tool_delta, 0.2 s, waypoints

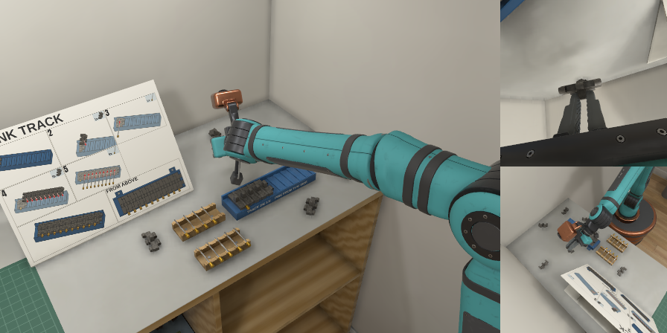R -63 736 975, -23 62 75, -96 0 -29, 11. Camera 824, 0 64 77, 100 0 0

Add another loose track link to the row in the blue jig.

R517468466536499528489
